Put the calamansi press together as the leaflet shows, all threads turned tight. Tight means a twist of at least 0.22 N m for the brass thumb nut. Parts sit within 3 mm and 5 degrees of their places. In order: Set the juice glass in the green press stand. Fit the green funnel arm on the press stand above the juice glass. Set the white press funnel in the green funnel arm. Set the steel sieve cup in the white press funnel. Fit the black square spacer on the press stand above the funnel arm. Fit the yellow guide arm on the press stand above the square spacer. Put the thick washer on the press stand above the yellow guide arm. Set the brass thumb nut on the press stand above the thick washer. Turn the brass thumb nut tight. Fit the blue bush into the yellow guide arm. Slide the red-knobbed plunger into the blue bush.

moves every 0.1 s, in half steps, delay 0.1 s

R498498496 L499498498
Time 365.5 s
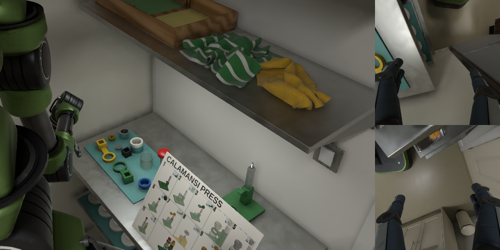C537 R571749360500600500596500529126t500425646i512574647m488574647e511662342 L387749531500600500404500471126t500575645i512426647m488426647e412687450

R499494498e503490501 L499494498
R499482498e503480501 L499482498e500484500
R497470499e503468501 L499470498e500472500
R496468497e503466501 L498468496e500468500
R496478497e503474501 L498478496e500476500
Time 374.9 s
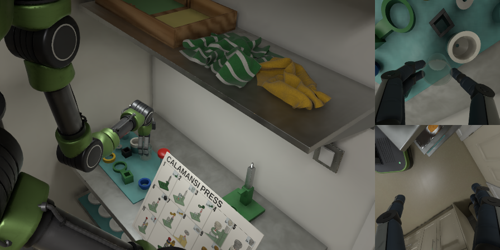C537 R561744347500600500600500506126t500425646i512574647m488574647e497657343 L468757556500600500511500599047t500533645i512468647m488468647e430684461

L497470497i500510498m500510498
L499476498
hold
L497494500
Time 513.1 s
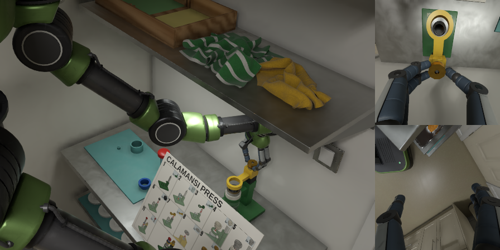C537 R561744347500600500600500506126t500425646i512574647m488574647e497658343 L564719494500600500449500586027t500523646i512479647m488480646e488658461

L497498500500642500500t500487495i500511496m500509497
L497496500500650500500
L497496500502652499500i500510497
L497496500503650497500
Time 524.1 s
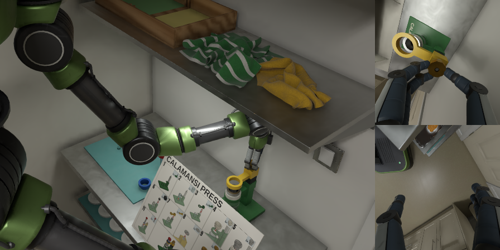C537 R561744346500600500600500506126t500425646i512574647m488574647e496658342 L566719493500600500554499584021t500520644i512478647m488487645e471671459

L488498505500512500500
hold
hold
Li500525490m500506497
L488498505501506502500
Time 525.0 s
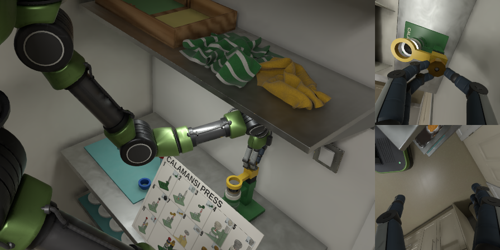C537 R561744347500600500600500506126t500425646i512574647m488574647e496658343 L566719493500600500567499574020t500520644i512477647m488488644e469673459

L488498505500550500500
L490498506500540500500t500480492i500526490m500501500
L491500508501526502500
hold
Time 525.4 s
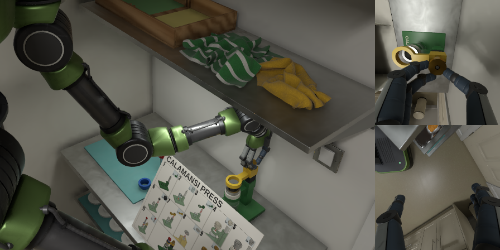C537 R561744346500600500600500506126t500425646i512574647m488574647e496658343 L565719492501600500581499558017t500518643i512477647m488491643e467673460

L492500509501508502500i500527489m500498500
hold
hold
L491500511500502500500
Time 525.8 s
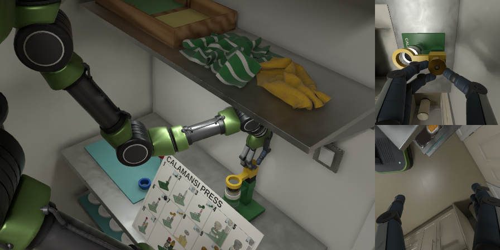C537 R561744346500600500600500506126t500425646i512574647m488574647e497658343 L566719492500600500584500555017t500518643i512476647m488491643e467673460

L491498511t500490497i500515496m500499501
Lt500501500i500501500m500501500
L491498511500498500500t500502500i500499500m500499500
L491498511500492500500t500502500i500498500m500497500
L491498511500470500500t500503500i500497500m500495500
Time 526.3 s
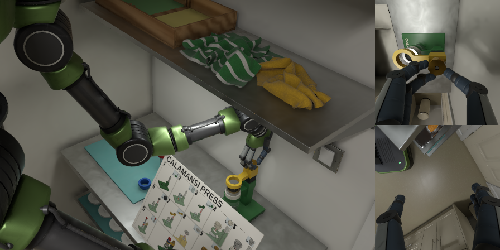C537 R561744346500600500600500506126t500425646i512574647m488574647e497658343 L565719492500600500584500555021t500520644i512475648m488490643e467674460

L491498511501434502500t500505500i500496499m500488501
L489498509501402502500t500507501i500498499m500484502
L492498506500382500500t500507501i500500499m500485502
L497498503502376499500t500503501m500488502
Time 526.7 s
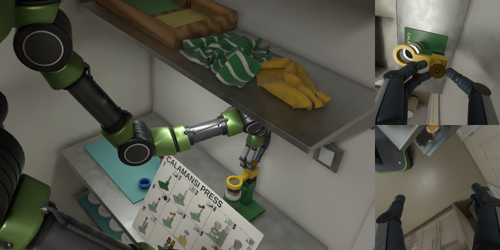C537 R561744347500600500600500507126t500425646i512574647m488574647e497658343 L564719494499600500558501581035t500527644i512472647m488477645e471671460

L500498500502374499500t500500501i500501500m500497502
L500498500503374500500i500501500m500502500
L499498498502374499500m500504500
L497496500503384500500t500495500i500505500m500505500
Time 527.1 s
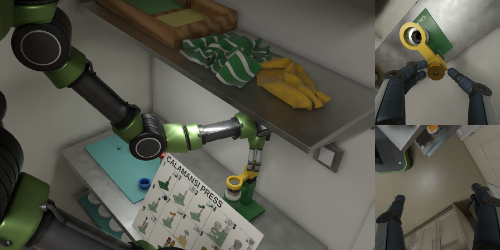C537 R561744347500600500600500507126t500425646i512574647m488574647e497658343 L564719494500600500491500600039t500528646i512473647m488471647e481664460

L496496498500398500500t500495500m500505500
L496496501501426502500t500495500i500505500m500505500
L496498501500456500500t500495500i500505500m500505500
L496498501500490500500t500495500i500505500m500505500
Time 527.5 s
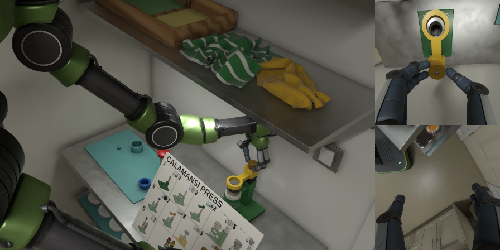C537 R561744347500600500600500506126t500425646i512574647m488574647e497658343 L564719494500600500441500581029t500523646i512477647m488477646e490656462

L497498500500516500500t500499500i500500499m500505500
L499498498500540500500t500495498i500504499m500504499
L499498498500560500500t500486494i500512496m500510496
L497498500500570500500t500482493i500514496m500511496
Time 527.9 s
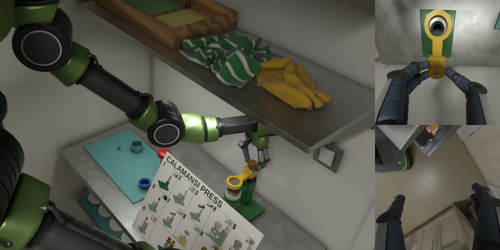C537 R561744347500600500600500506126t500425646i512574647m488574647e497658343 L564719494500600500448500585026t500522646i512478647m488479647e487659461

L497498500500568500500t500482493i500514496m500512496
L496496498500558500500t500481492i500516494m500513495
L495498497501546502500t500479491i500519494m500515495
L492498497501532502500t500478491i500521493
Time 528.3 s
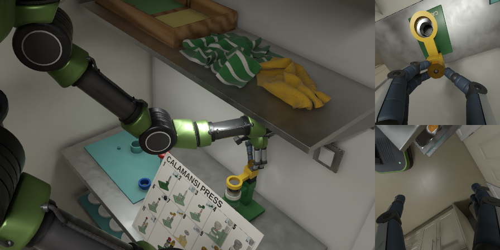C537 R561744347500600500600500506126t500425646i512574647m488574647e497658343 L565719494500600500478500597023t500520645i512478647m488481646e483663460

Lt500479491i500521492
Lm500511496
L489498496500504500500
hold
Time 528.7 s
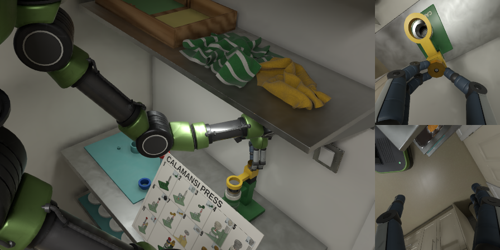C537 R561744347500600500600500506126t500425646i512574647m488574647e496658343 L565719494500600500491500600022t500519644i512477647m488483646e481665460

hold
L489498496500518500500
L489498496500536500500
L487498498501552502500
L487498498500560503500
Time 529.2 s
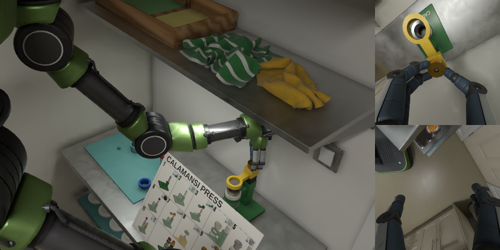C537 R561744347500600500600500506126t500425646i512574647m488574647e496658343 L566719494501600500497500600022t500519644i512477647m488484645e479666459

L486498499500554503500i500523491m500508496
L486498499501546502500i500521493m500511495
L483498501501530502500
hold
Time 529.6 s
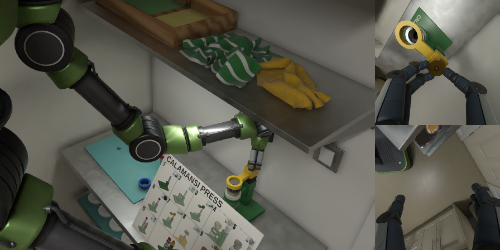C537 R561744347500600500600500506126t500425646i512574647m488574647e496658342 L566719494500600500526500597019t500518644i512476647m488488644e475669459

hold
L483498501
hold
hold
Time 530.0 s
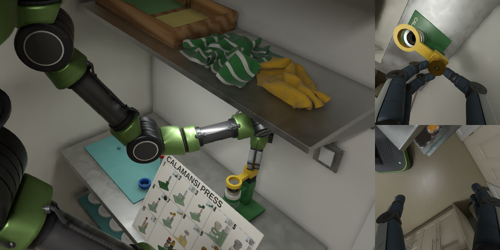C537 R561744347500600500600500506126t500425646i512574647m488574647e496658342 L566719494501600501532499595019t500519644i512476647m488489644e474669459

L483498501498518501500
L483498501498536501500
L484498503500552500500
L484498503501558502500
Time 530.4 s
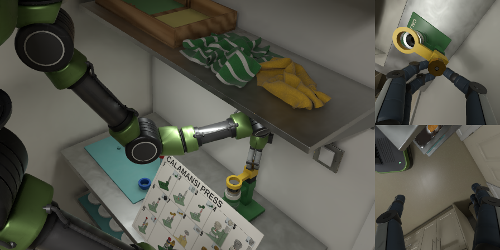C537 R561744347500600500600500506126t500425646i512574647m488574647e496658343 L566719493501600500542500591019t500518644i512476647m488489644e473670459

L484498503501552502500
L485498505501544502500
hold
L487500503500516500500m500502499
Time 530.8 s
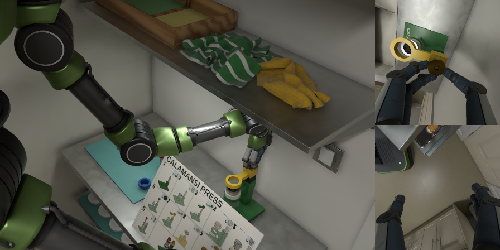C537 R561744347500600500600500506126t500425646i512574647m488574647e496658343 L566719493500600500565499576016t500518644i512476647m488493642e469672459

Lt500479491i500523492m500502499
L487500506
hold
hold
L485498507t500490496i500512497m500501500
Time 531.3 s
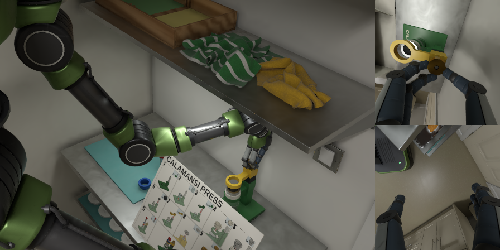C537 R561744347500600500600500506126t500425646i512574647m488574647e496658342 L566719493501600500568499573016t500517644i512476647m488493642e469673460

L487498506t500501500i500501500m500499500
L487498506501494502500t500502500i500499500m500498500
L487498506501482502500t500502500i500497500m500497500
L487498506500446503500t500502500i500496500m500495500
L488500508498408501500t500505500i500495500m500487502
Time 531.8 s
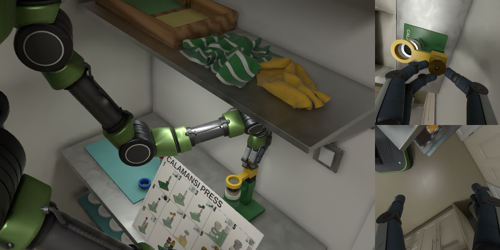C537 R561744347500600500600500506126t500425646i512574647m488574647e496658343 L566719493501600500562499579022t500522645i512473647m488492642e469672459

L488500508498380501500t500506500i500498499m500482503
L487500509500368500500t500506501i500501500m500481504
L491498505502364499500i500502500m500484503
L497498503503366500500t500498501i500504500m500497502
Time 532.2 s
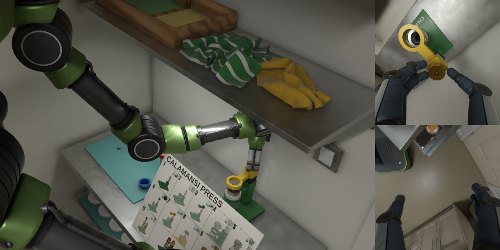C537 R560744347500600500600500507126t500425646i512574647m488574647e496658343 L564719494500600499507501600038t500528645i512472647m488473646e476668459

L500498500501380502500t500496500i500506499m500503500
L500496500501400502500t500495500i500506500
L497496500501436502500t500495500i500505500m500506500
Lt500495500i500499500m500505500
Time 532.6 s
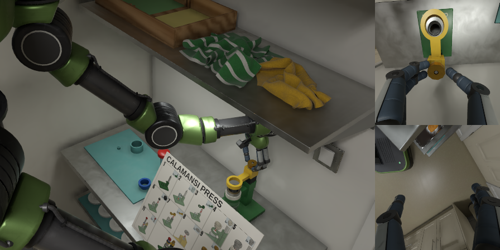C537 R561744347500600500600500507126t500425646i512574647m488574647e497658343 L564719494500600500441500581031t500524645i512477647m488474647e489657462

L496496501500504500500t500495500i500499500m500505500
L496496501500528500500t500500499m500506500
L497498500500552500500t500501500m500505500
L497498500500566500500t500495499i500505499m500503499
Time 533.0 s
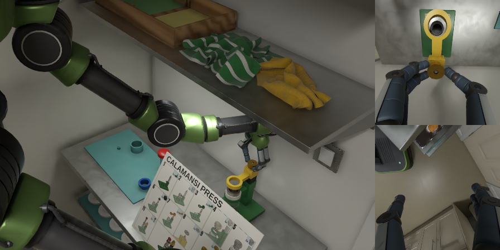C537 R560744347500600500600500506126t500425646i512574647m488574647e497658343 L564719494500600500448500586028t500522645i512475647m488478647e488658462

L497498500500570500500t500485495i500512496m500510496
L496498498500564500500t500477491i500518494m500516494
L496498498500550500500t500477489i500519493m500517493
L495498497500538500500t500478490
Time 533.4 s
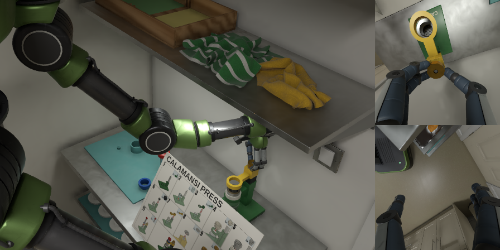C537 R561744347500600500600500506126t500425646i512574647m488574647e497658343 L565719495500600500478500597023t500519645i512477646m488481646e483663460

L492496497501524502500m500515494
Li500520493
L489496496
L489496496500504500500
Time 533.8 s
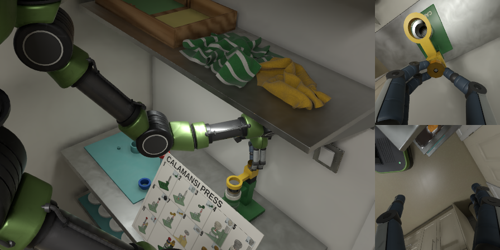C537 R561744347500600500600500506126t500425646i512574647m488574647e496658343 L565719495500600500490500599022t500518644i512476646m488482646e481665460

hold
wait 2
Lt500489496i500511497m500507498
L487494498t500501500i500501500m500501500
Lt500501500i500499500m500499500
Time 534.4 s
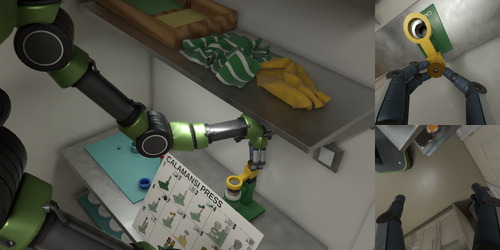C537 R561744347500600500600500506126t500425646i512574647m488574647e496658343 L565719494501600500490500600022t500519644i512476646m488482646e481665460

L487494498t500502500i500497500m500497500
L489494499t500503500i500496500m500496500
L492492499t500507500i500495500m500494499
L497486500t500508500i500498500m500494499
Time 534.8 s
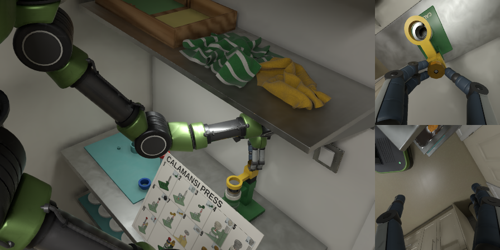C537 R561744347500600500600500507126t500425646i512574647m488574647e496658343 L564719494500600500491500600030t500522645i512473647m488477647e480665460

L500476500m500494500
L497462500t500503501m500497501
L490454501
L470462508
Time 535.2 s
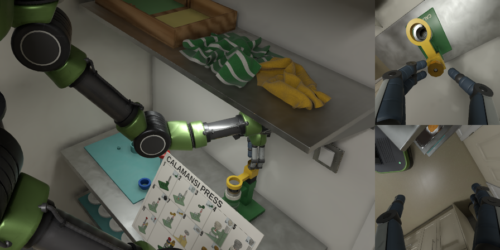C537 R560744347500600500600500507126t500425646i512574647m488574647e497658343 L564716494500600500491500600042t500530645i512471647m488471646e480665460

L446478517500502500500m500501500
L417496529
L393506538500504500500
L377512544
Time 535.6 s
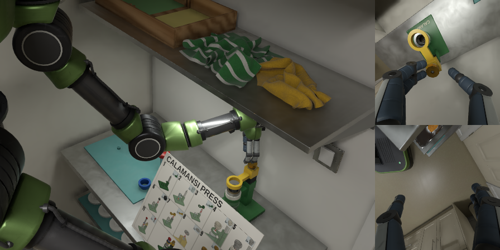C537 R561744347500600500600500506126t500425646i512574647m488574647e497658343 L558711496500600500492500600042t500530646i512471647m488471647e475669460

L369512546500504500500t500504500i500496500m500496500
L366514546t500510500i500491500m500490500
L364512547501504502500t500509500i500491500
L364512547501504502500
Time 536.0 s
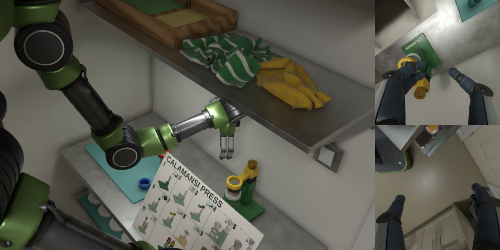C537 R560744347500600500600500506126t500425646i512574647m488574647e497658343 L534714504501600500494500600052t500536646i512466647m488466647e453680459

L364512547501504502500
L364514547500504500500
L364514547500504500500
L364512547
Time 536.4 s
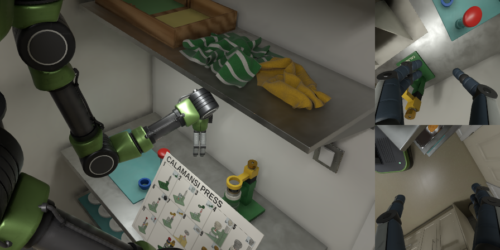C537 R560744347500600500600500506126t500425646i512574647m488574647e497657343 L512716512501600500497500600060t500539646i512462647m488462647e436684455

L364512547501504502500
L366514546501504502500
L366520543501504502500
L371536537501504502500
